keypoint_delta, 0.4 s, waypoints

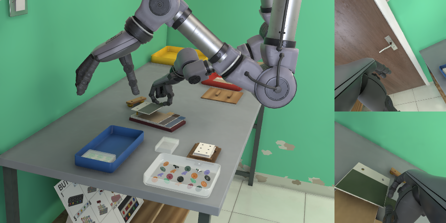R 14 581 1612, 2 100 -1, -76 2 65, 7, tips 15 30 109, 22 60 110, 5 45 64, -12 43 56, -28 40 51. L -110 309 945, 0 100 0, 100 0 0, 96, tips 15 12 123, 26 -105 124, 5 -106 125, -16 -106 122, -40 -102 103. Base. Camera 626, 2 35 94, 100 -6 0

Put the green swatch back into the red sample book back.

R501501502495500504506500495t503516493i499486492m500500501r500500500l500500500 B500500500
